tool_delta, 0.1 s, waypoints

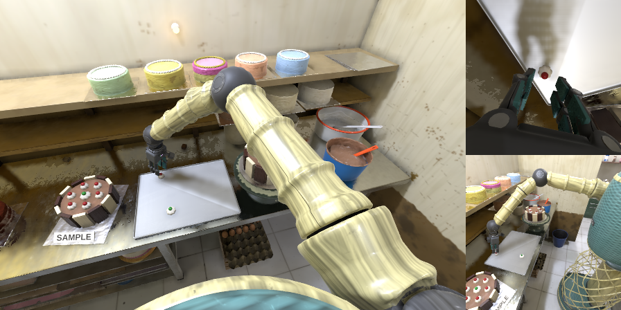R -374 748 697, -19 98 9, -46 -1 -89, 41. Base. Camera 1641, 0 69 73, 100 0 0

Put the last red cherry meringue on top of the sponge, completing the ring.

R498500503501499500499 B500500500
